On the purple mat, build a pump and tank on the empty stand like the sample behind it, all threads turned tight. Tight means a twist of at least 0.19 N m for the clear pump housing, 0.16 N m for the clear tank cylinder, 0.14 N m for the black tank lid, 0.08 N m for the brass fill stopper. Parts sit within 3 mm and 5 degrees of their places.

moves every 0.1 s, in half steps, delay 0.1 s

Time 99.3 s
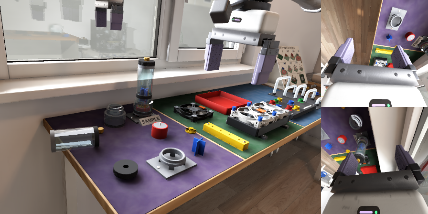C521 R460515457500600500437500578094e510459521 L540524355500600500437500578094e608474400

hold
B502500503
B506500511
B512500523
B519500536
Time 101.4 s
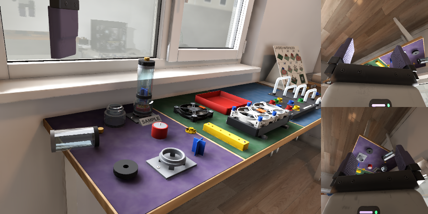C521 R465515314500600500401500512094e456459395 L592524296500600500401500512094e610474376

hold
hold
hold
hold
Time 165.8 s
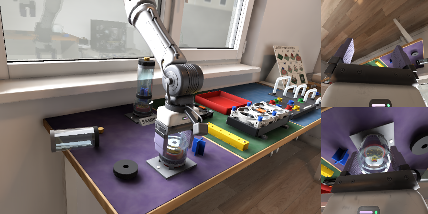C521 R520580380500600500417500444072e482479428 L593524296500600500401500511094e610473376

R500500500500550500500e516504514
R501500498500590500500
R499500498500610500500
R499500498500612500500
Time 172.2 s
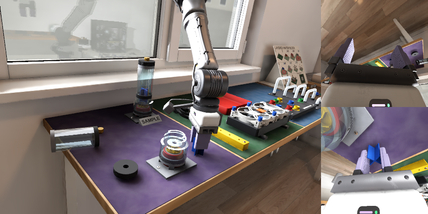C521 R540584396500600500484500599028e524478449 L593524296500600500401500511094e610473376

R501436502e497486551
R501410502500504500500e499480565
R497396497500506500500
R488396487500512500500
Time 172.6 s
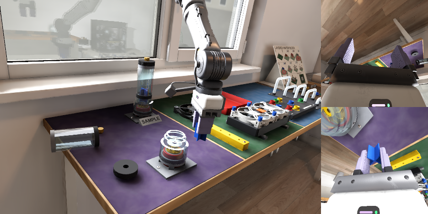C521 R539567396500600500486500599028e525474461 L593524296500600500401500511094e610473376

R472408474500516500500
R446438455500522500500
R427470439500524500500
R424500436500522500500e474524451
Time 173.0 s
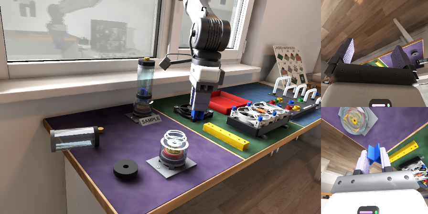C521 R529554388500600500501500600028e525474462 L593524296500600500401500511094e610473376

R433518444500518500500e471524448
R457532464500512500500e481518460
R481534484e491510474
R496522499e495504489
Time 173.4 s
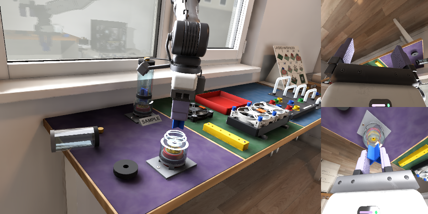C521 R520559379501600500510500600028e521478453 L593524296500600500401500511094e610473376

R498508501
hold
hold
R502500499
R502504499
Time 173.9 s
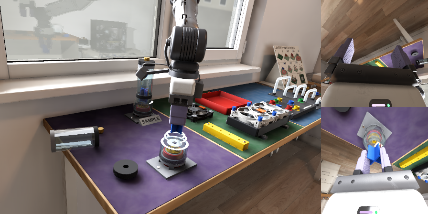C521 R520560379500600500510500600028e520478453 L593524296500600500401500511094e610473376

R501506498
R499508498
R500510500
R500512500
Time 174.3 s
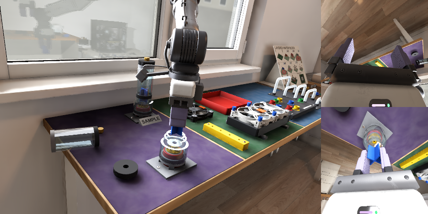C521 R520562379500600500510500600028e520478452 L593524296500600500401500511094e610473376

R500510500
R500508500
R500510500
R500510500
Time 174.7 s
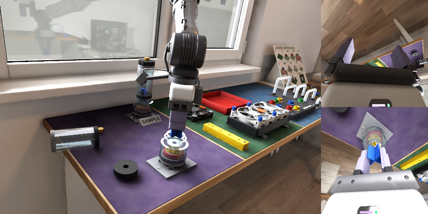C521 R520564379500600500510500600028e520478451 L593524296500600500401500511094e610473376

R500510500
R500510500
R500510500
R500510500
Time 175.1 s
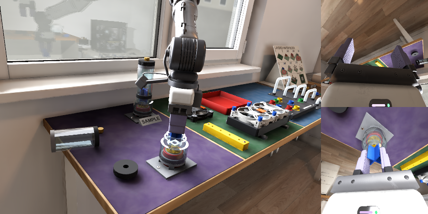C521 R520566379500600500510500600028e520479450 L593524296500600500401500511094e610473376

R500510500
R500510500
R500508500
R500506500
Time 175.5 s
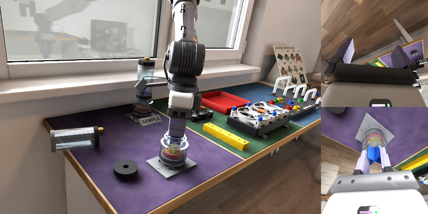C521 R520568379500600500510500600028e520479449 L593524296500600500401500511094e610473376

hold
hold
R500500500
hold
hold
hold
R500500500500500500513
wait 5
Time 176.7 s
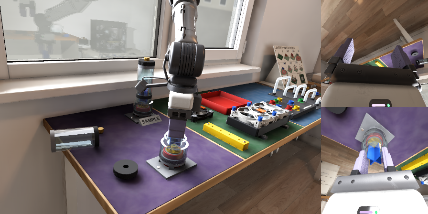C521 R520568379500600500510500600041e520479449 L593524296500600500401500511094e610473376

hold
hold
R496466501500496500540
R488434501500486500500
R462438504500452500500
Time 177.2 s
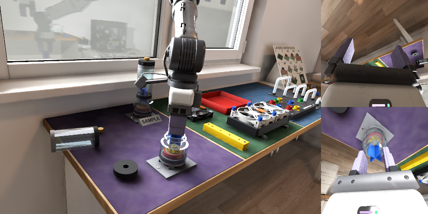C521 R519561379500600500506500600041e519478452 L593524296500600500401500511094e610473376

R437462505500418500500
R419484506500402500500e359498509
R419494506500398500500e354490496
R421500505500398500500e358480489
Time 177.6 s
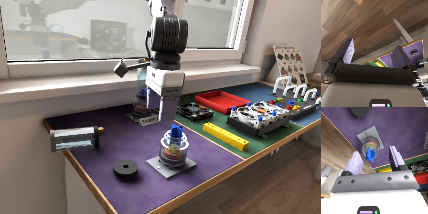C521 R504556380500600500443500582076e494477454 L593524296500600500401500511094e610474376

R423500507500398500500
R421500507500398500500
R421500507500398500500
R421500507500398500500
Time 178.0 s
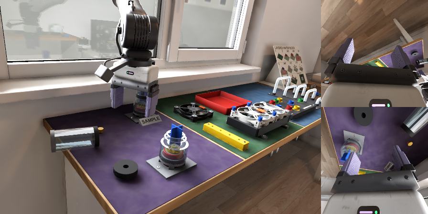C521 R488557382500600500402500522081e467470450 L593524296500600500401500511094e610473376

R423500507500400500500
R423500507502398499500
R423500507502398499500
R421500505499398498500
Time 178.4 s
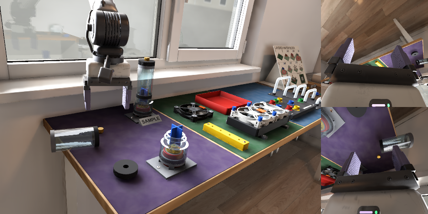C521 R471557383500600500413500450081e447459442 L593524296500600500401500511094e610474376

R421500507499398498500
R423500507500398500500
R424502504500398500500
R427508505500398500500
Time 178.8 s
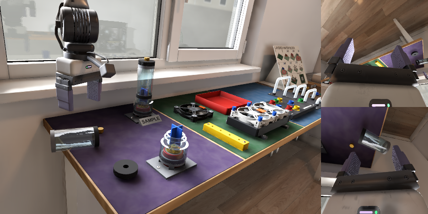C521 R455557385500600500470500405081e435449434 L593524296500600500401500511094e610474376

R431516506500400500500
R452542505500416500500
R475566501500438500500
R496568499500466500500
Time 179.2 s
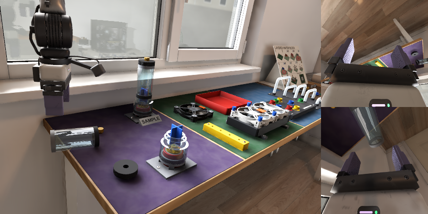C521 R444565385500600500530500404081e435449427 L593524296500600500401500511094e610474376

R500552500500486500500
R499528502
hold
R500500500
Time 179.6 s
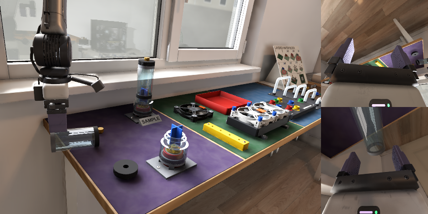C521 R444572385500600500536500407081e440454424 L593524296500600500401500511094e610473376

hold
R500502500
R500514500500496500500
R500528500500492500500
R502546499
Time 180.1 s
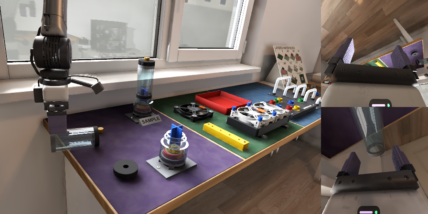C521 R444575385500600500538500408081e442456423 L593524296500600500401500511094e610473376

R502556499
R501558498
R500552500
R500538500
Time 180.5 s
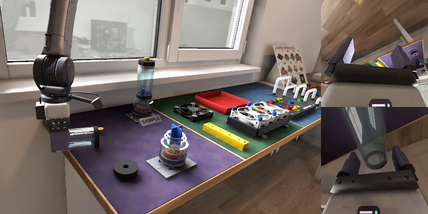C521 R444587385501600500539500408081e454466417 L593524296500600500401500511094e610474376

R500524500
R498512501
hold
hold
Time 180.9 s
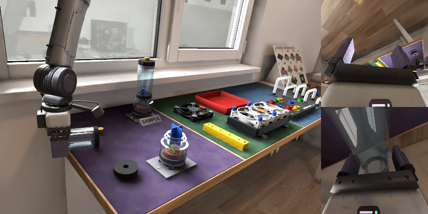C521 R444590386500600500539500408081e460469414 L593524296500600500401500511094e610473376

hold
R500500500500500500472
R500500500
hold
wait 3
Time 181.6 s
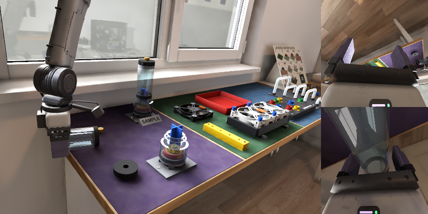C521 R444590385500600500539500408074e460469414 L593524296500600500401500511094e610473376

hold
hold
hold
hold
R498484499501500502492
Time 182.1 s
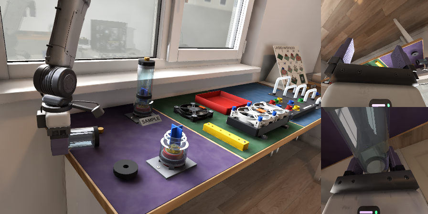C521 R444590385500600500539500408059e460469414 L593524296500600500401500511094e610473376

R498458499
R496436501499498502500
R499416502497494505500
R501400502494490510500
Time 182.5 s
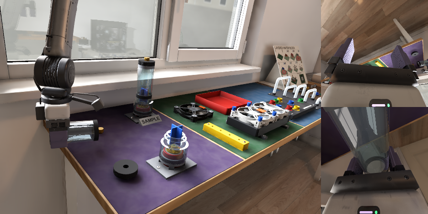C521 R443581385498600500540500408058e444458421 L593524296500600500401500511094e610474376

R498388499492488515500
R495382497489484520500
R501378496486478525500
R511380493483474528500
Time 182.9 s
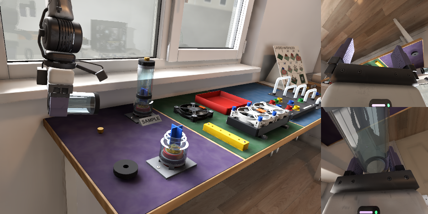C521 R443557385486599492549500413058e429441431 L593524296500600500401500511094e610473376

R535396491476468534500
R567418486468462542500
R597446482460458544500e531542539
R613470480455458539500
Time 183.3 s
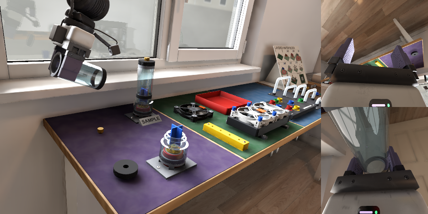C521 R453536383466588467569500428058e428439438 L593524296500600500401500511094e610473376

R621486479452458536500
R623492481451458534500
R626494482450458530500
R628492482449458524500
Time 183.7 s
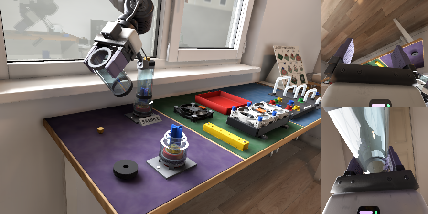C521 R478533379462560430588500452058e443455444 L593524296500600500401500511094e610473376

R628490482448458521500e571562493
R628488484445458517500e569558481
R624494485445458513500
R615502487450462507500
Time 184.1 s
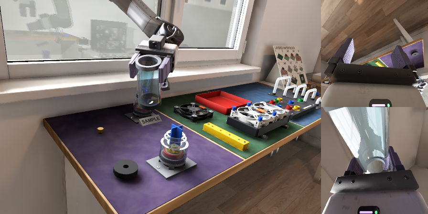C521 R504531375481523405598500480058e458468441 L593524296500600500401500511094e610474376

R587516491462472504500
R546532496480484501500
R515530500
R502514499500498500500
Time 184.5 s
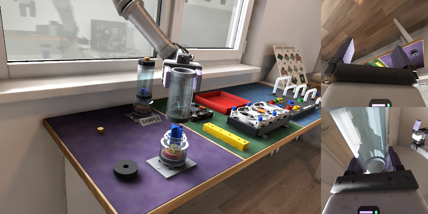C521 R520536374498500400600500498058e470474436 L594524296500600500401500511094e610474376

hold
hold
R498502501
R497514503
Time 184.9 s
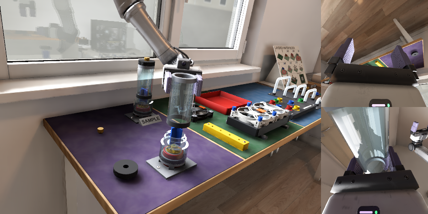C521 R520536374498500400600500498058e470474436 L593524296500600500401500511094e610474376

R497526503
R498532501
R499532498
R500526500
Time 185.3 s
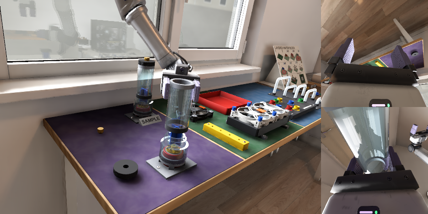C521 R519542374498500400600500498058e475476435 L593524296500600500401500511094e610474376

R500518500
R500510500
hold
hold
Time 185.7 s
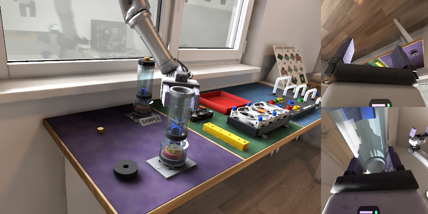C521 R520545374498500400600500498059e477477434 L593524296500600500401500511094e610473376

hold
R500500500500500500500
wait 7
R500500500500500500520
hold
hold
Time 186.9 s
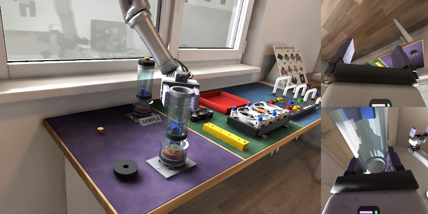C521 R520545374498500400600500498064e477477434 L593524296500600500401500511094e610474376

hold
hold
hold
R500500500504500501500
R498504501525500499500
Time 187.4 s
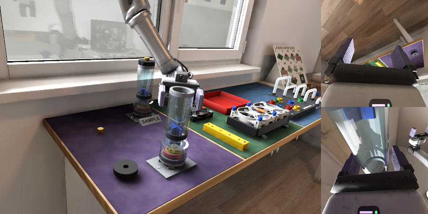C521 R520545374498500400600500498078e477477435 L593524296500600500401500511094e610474376

R496508501545500498500
R494510502560500498500
R499508502568500500500
R502506506570500499500e450474507
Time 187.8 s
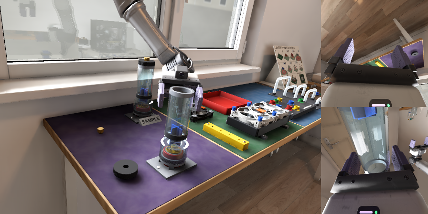C521 R519547374498534406600500497078e466472439 L593524296500600500401500511094e610474376

R502506508570500498500
R502506508570500498500
R502504508570500498500
R501502510570500498500
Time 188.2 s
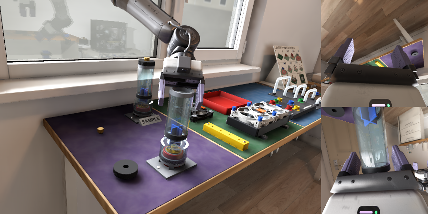C521 R519548376498575434600500497078e458468435 L593524296500600500401500511094e610474376

R502502514570500499500
R502500514570498499500
R502500514566498499500
R499500511551500498500
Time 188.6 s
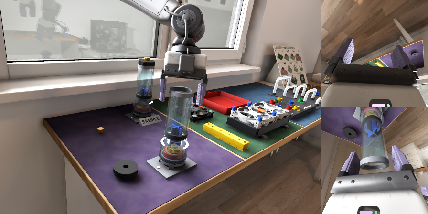C521 R520547378500598478600500498078e455467421 L593524296500600500401500511094e610474376

R500500508535502501500
R501500504519500501500
hold
hold
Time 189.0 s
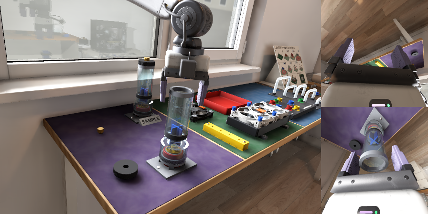C521 R520547379500600500600500499078e456467416 L593524296500600500401500511094e610474376

R499500502
hold
R498500501500484500492
R498500499500452500500
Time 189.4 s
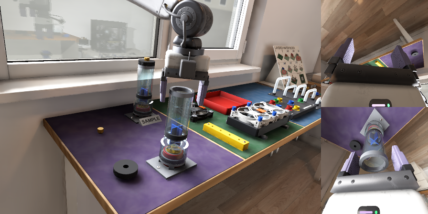C521 R520547379500600500600500500078e455466416 L593524296500600500401500511094e610474376

R498500499500428500500
R500500500500418500500
R502500499500418500500
R500500500500418500500
